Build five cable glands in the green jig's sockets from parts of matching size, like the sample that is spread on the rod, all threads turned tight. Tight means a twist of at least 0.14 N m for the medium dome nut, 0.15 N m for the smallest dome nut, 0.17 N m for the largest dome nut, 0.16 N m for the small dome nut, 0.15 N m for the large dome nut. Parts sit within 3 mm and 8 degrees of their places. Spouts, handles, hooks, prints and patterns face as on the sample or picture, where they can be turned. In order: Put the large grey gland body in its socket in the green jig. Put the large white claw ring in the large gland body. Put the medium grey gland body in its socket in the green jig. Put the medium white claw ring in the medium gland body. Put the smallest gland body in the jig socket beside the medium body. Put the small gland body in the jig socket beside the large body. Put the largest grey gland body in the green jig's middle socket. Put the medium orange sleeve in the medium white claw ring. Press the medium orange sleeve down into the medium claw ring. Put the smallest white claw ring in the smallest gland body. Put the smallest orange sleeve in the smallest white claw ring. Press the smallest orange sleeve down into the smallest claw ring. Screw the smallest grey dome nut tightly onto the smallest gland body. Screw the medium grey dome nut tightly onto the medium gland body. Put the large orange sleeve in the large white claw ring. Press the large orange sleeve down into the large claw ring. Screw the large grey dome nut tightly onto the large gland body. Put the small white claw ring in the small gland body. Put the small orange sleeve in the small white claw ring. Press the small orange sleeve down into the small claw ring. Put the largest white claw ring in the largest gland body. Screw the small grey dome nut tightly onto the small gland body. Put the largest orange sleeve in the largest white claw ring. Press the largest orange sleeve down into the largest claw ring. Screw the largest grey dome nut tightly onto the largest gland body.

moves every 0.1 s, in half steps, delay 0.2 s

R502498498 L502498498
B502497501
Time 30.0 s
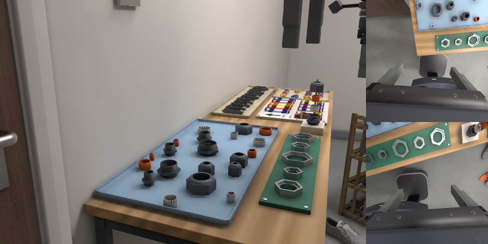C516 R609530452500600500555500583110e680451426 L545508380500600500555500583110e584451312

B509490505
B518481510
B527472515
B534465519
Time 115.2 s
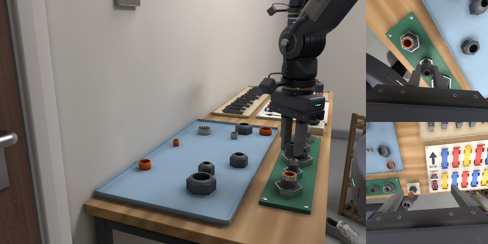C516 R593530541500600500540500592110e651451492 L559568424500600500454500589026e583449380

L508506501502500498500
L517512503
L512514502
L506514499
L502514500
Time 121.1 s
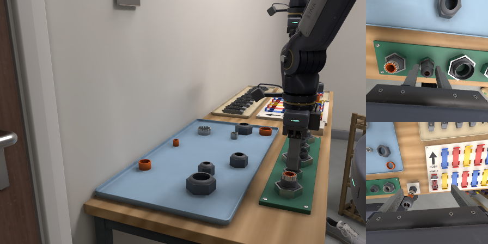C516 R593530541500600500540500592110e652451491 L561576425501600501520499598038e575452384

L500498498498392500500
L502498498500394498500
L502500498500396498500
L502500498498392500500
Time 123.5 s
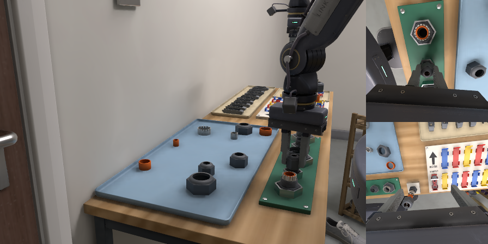C516 R593530541500600500540500592110e652452491 L561576425500600501438500579026e582451389

L502500498502606500500
L502500498500606502500
L502500498500604502500
L502500498500608500500
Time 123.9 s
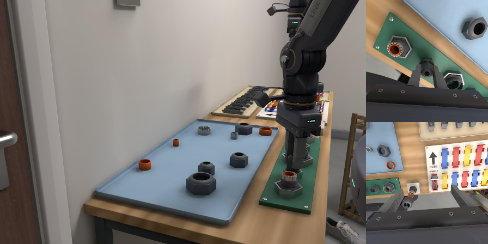C516 R593530541500600500540500592110e652452491 L561576425501600501503499600026e576452384

L502500498502608500500
L502500498502608500500
L502500498502606502500
L502500498500606502500
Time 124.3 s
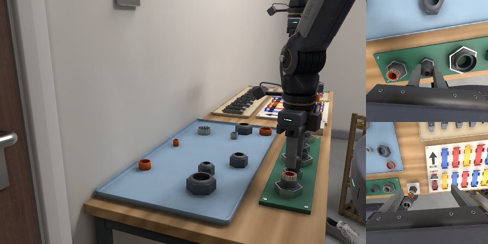C516 R593530541500600500540500592110e652452491 L561576425501600501581498559026e570454380

L502502498500608502500
L502502498500608500500
L502502498502608500500
L502502498502608500500
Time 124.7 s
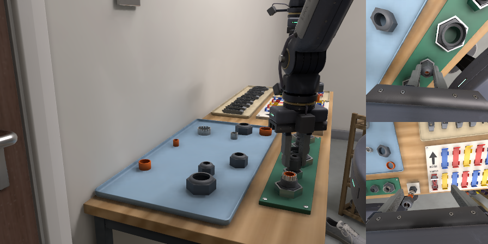C516 R593530541500600500540500592110e652452491 L561576425501600500600499493026e565456377

L502502498502606502500
L502502498502606502500
L502502498502608502500
L502502498502608500500
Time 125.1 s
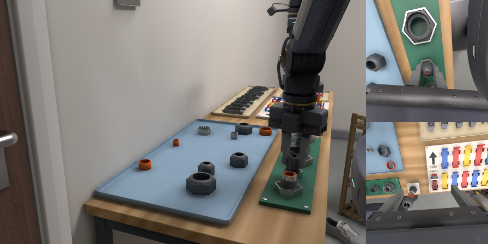C516 R593530541500600500540500592110e652452491 L561576425501600501564500423026e559458373

L502502498500606500500
L502502498500606502500
L502502498502600502512
L502502498502562500500
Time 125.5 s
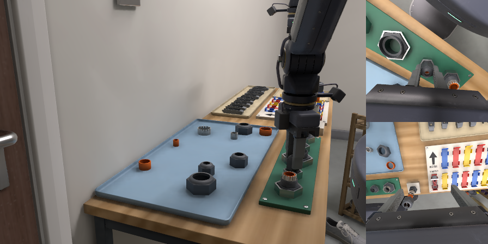C516 R593530541500600500540500592110e652452491 L561576425501600501488501401026e554462370

hold
hold
hold
hold
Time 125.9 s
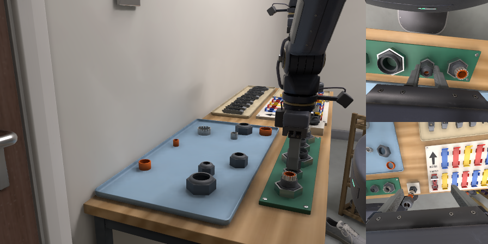C516 R593530541500600500540500592110e652452491 L561577425501600501462501408038e552463369

L502498500
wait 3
L502500498500456500500
L502500498498412498500
L502498498498394498500
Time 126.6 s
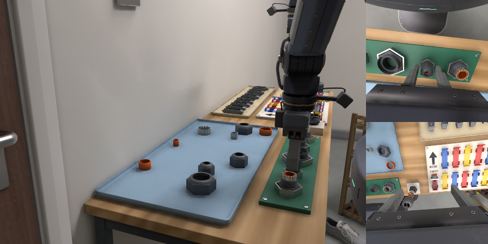C516 R593530540500600500540500592110e652452491 L561577425501600501473501404038e553462369

L500498500500394500500
L500498500500392500500
L502500498498392498500
L502500498498394498500
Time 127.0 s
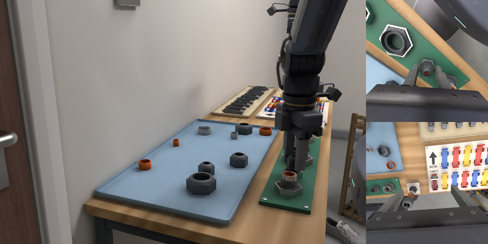C516 R593530541500600500540500592110e652452491 L561576425501600501542501409038e558459373

L502498498500392500500
L502498498500394500500
L502500498500394498500
L500500500500394498500
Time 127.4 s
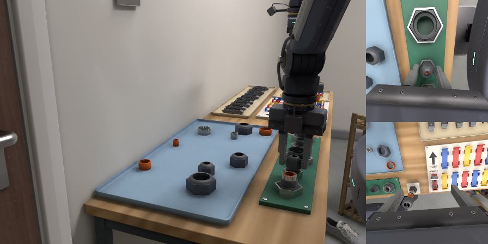C516 R593530541500600500540500592110e652452491 L561576425501600501595500467038e564456376

L500498500498394498500
L502498498498394498500
L502498498500394500500
L502498498500394500500
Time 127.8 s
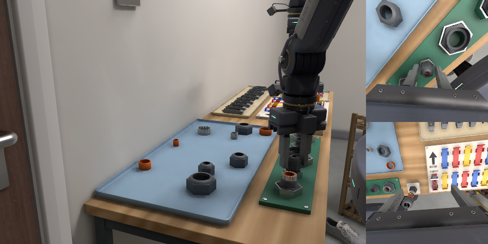C516 R593530541500600500540500592110e652452491 L561576425501600501584499554038e569454380

L502500498498394498500
L502500498498392498500
L500498498500394500500
L502498498500396500500
